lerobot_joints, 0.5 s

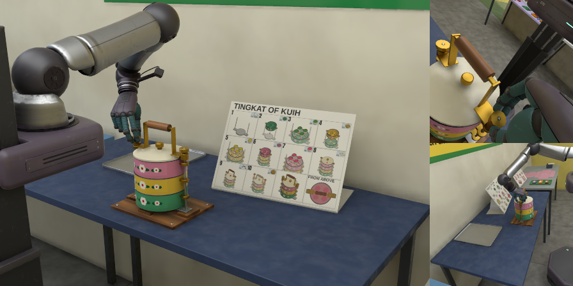R joints 5 76 60 76 126 -101 36, 470 155 209, 8 -16 -98, -88 -47 0, 21, tips 15 29 124, 24 65 126, 7 66 125, -10 40 65, -21 39 58. Torso joints 835. Base. Camera -583 -958 659, 75 58 -30, 61 -79 -1
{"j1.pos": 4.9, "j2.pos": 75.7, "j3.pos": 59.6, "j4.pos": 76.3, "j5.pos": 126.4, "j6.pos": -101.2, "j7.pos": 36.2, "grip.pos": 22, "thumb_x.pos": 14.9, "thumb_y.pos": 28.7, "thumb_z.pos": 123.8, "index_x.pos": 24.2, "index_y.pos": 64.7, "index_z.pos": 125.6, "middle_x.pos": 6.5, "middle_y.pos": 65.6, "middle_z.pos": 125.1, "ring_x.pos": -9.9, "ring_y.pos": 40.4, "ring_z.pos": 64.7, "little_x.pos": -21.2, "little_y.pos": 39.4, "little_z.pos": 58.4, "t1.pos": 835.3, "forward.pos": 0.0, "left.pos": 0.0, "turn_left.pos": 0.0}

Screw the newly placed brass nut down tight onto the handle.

{"j1.pos": 20.0, "j2.pos": 76.9, "j3.pos": 61.9, "j4.pos": 76.8, "j5.pos": 147.4, "j6.pos": -81.6, "j7.pos": 78.9, "grip.pos": 6, "thumb_x.pos": 15.8, "thumb_y.pos": 37.8, "thumb_z.pos": 121.9, "index_x.pos": 22.5, "index_y.pos": 58.4, "index_z.pos": 123.9, "middle_x.pos": 6.4, "middle_y.pos": 59.0, "middle_z.pos": 122.9, "ring_x.pos": -9.7, "ring_y.pos": 40.1, "ring_z.pos": 58.8, "little_x.pos": -20.3, "little_y.pos": 39.3, "little_z.pos": 54.4, "t1.pos": 834.5, "forward.pos": 0.1, "left.pos": 0.0, "turn_left.pos": 0.0}
